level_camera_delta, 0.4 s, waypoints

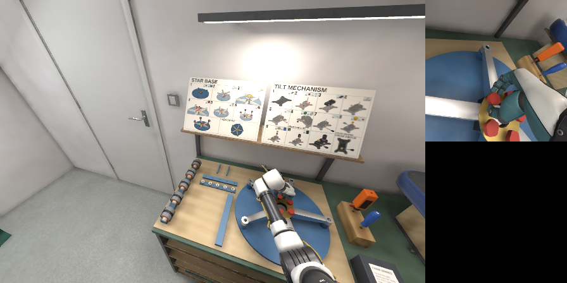R 358 706 480, -1 100 0, 95 1 32, 27, tips 14 26 124, 24 67 125, 6 69 125, -10 43 56, -22 42 51. Base. Head -13 35. Camera 817, 0 58 82, 100 0 0

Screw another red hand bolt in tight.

R500500499501405500501t500499500i500501500m500499500r500499505l500499504 B500500500
